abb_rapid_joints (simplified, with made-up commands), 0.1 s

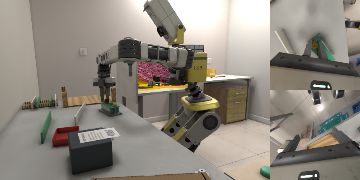R joints 99 52 -75 130 -71 103 -99, 309 -171 915, 0 0 -100, 0 100 0, 110. L joints 99 35 -102 100 -84 82 -41, 445 129 805, 0 0 -100, -96 27 0, 21. Torso joints 261. Base. Camera 284 1124 1022, 0 -99 -17, -100 1 -2
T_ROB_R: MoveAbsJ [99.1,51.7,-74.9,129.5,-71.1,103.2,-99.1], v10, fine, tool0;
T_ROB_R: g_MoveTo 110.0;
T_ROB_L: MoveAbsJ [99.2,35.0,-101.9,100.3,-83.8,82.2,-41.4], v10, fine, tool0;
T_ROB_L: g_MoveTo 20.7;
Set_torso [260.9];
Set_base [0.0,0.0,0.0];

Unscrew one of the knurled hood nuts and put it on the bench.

T_ROB_L: MoveAbsJ [100.3,34.7,-103.4,99.6,-82.9,81.3,-17.7], v60, fine, tool0;
T_ROB_L: g_MoveTo 0.0;
